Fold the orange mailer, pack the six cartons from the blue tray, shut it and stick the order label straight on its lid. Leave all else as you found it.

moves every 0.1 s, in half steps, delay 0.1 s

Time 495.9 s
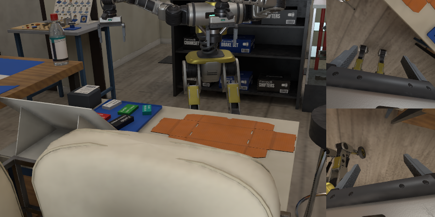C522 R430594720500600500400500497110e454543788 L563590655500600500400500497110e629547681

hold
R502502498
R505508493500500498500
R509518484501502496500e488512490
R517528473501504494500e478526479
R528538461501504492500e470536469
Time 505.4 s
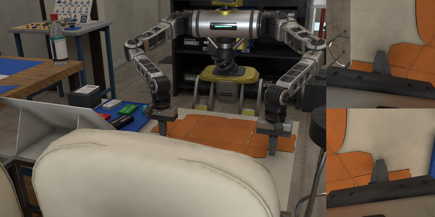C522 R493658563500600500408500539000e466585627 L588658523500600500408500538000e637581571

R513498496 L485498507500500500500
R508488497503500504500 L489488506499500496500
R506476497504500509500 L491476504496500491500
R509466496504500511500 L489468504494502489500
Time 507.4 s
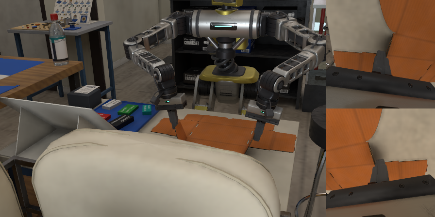C522 R507646557519598492410521538000e466584626 L573646529481598508410479537000e638578571

R568534472493500485500 L432534530507500515500
R557540476497500492500 L443540524503500508500
R540538483 L460538517
R521522492 L479524510
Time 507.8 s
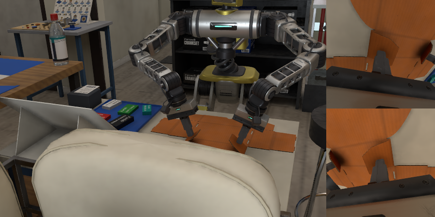C522 R521652551532594487413534536000e473590623 L560652535469594513413466536000e633584571

hold
R500502500
hold
hold
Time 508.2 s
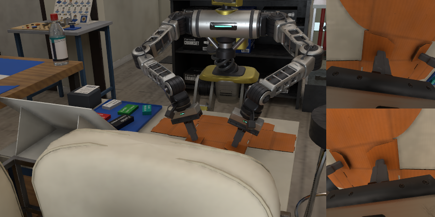C522 R524655550532594487413534536000e475592622 L557655536469594513413466536000e631586571

hold
hold
L502502500
hold
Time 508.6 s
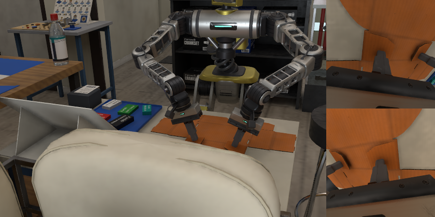C522 R524655550532594487413534536000e476592622 L557655536469594513413466536000e631586571

hold
hold
R485480507501500504500e484480503 L517482495499500496500
R467458518503500508500 L537460489497500494500
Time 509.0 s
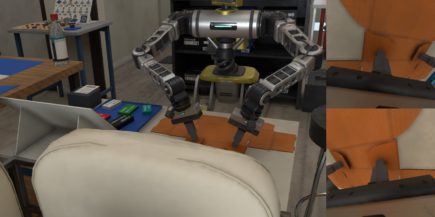C522 R523654550532594487413534536000e476592622 L558655536469594513413466536000e631586571

R453440535504500509500 L555440490494500491500
R451440553506500513500 L571436502494500487500
R464464584507500515500 L583462532493500485500
R485498610509500517500 L590498563495500483500e584474526
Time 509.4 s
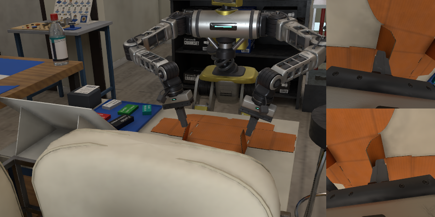C522 R513642559523597489411525537000e466584626 L571642536476597509411475537000e640579571

R497520622509500517500 L591520579495500483500
R502526624509500515500e462498549 L588526586495500485500
R502530626509500515500e468500546 L587530590495502485500
R503530623507500515500e475502541 L585530589495502485500
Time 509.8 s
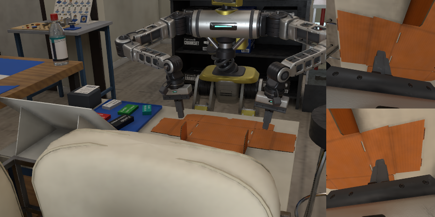C522 R512646586511599495409513539000e456582637 L591646553488599504408488538000e659575579

R504534617507500515500 L579532581495500485500
R504536601506500513500 L569536571496500487500
R506540566505500507500 L545540549496500491500
R506538532505500503500 L519538525
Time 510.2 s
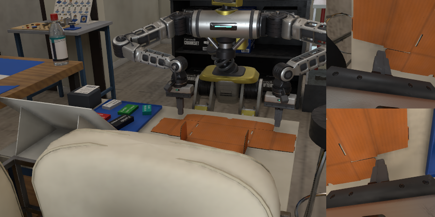C522 R513654609501600499408502539000e452584646 L607654570499600500408499539000e672575589

R504526509 L504526509
hold
hold
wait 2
R506500499 L496502501
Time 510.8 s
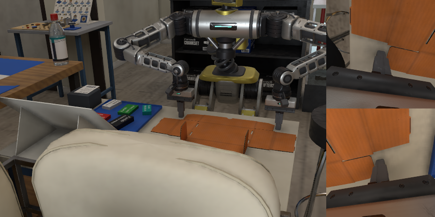C522 R513658611500600500408500539000e452587646 L608658572500600500408500539000e673577590

R509500496 L492500503
R511500496 L489500506
R511498496 L489498504500500498500
R508488497501500504500 L491488504499500494500
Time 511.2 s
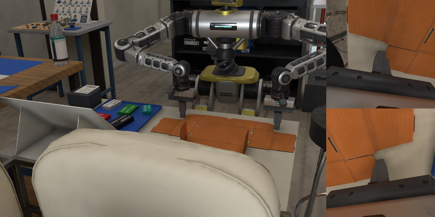C522 R515658611500600500408500539000e453588645 L606658573500600500408500539000e672577589

R505476495504500509500 L492476501497500492500
R509468494504498511500 L491468504494500489500
R513464494504498513500 L487464504494500487500
R519462493504500513500 L481462507494500487500
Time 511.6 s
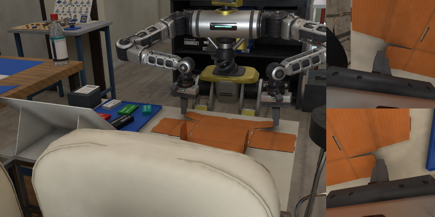C522 R516653610492600503408491538000e456587640 L606653573509600496408510538000e669576587

R519466491504500511500 L481466507496502489500
R498492500497500496500 L500492500503502504500
R477522508490500479500 L521522490508500521500
R479544510490500477500 L521546490510500525500
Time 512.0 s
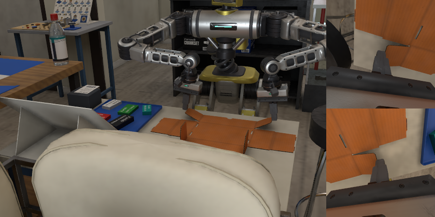C522 R517649610489599504408488538000e459584635 L605649573511599496408512538000e666575584

R494550503493500483500 L508550497507500519500
R507518495496500491500e494502511 L492516503504500509500
R515474491 L483472509
R528450487497500496500 L472450511501500504500
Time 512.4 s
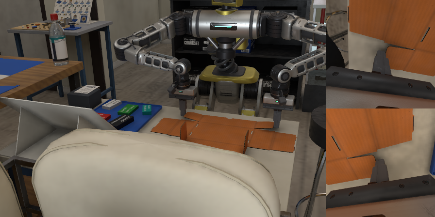C522 R516655610500600500408500539000e453587644 L606654573500600500408500539000e672577589

R540448485496500491500 L460452517504500509500e492480489
R546464482492500479500 L453466521510500521500e500490498
R547486481487500470500 L451486521513500530500e510500508
R553504478486500466500 L445504524514500534500
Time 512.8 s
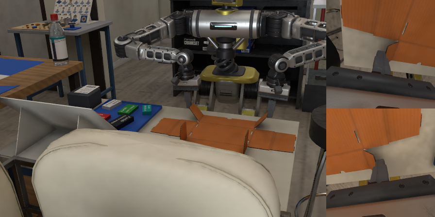C522 R523645607510599496408511538000e454584641 L598645576491599504408490538000e672573588

R560506473486500468500 L439508525512500532500
R566518470490500475500 L434520528510500525500
R568532470493500485500 L434532528507500515500
R555540476497500492500 L445540524503500508500
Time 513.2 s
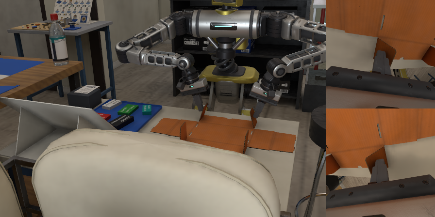C522 R537648601530595488413532537000e455590642 L585648581471595512413468537000e671577588

R538538485 L460538517
R521522492 L479522510
R508508499e505500493 L494508503
hold
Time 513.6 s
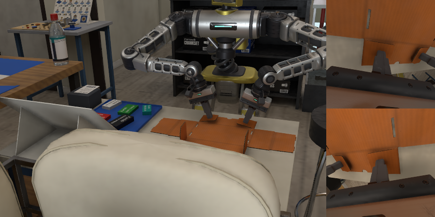C522 R544655598532594487413534536000e462596637 L578655584469594513413466536000e664582583

hold
hold
R500478498503500506500 L500478500497500494500
R500452498504498513500 L498452498494498487500
